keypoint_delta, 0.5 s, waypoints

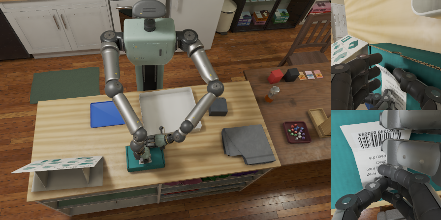R -62 1494 501, 14 99 1, 98 -14 14, 0, tips 0 -5 143, 23 -2 144, 0 7 147, -23 -2 144. L -52 1479 584, -82 57 -3, 57 82 2, 18, tips 0 20 144, 23 -14 146, 0 -16 147, -23 -14 146. Base. Camera 1584, 4 87 49, 100 -4 0

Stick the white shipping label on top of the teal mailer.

R501509500498500503498500503t500508496i500500500m500490497r500500500 L501499500504505501497495501t500505501i500498501m500499500r500498500 B500500500
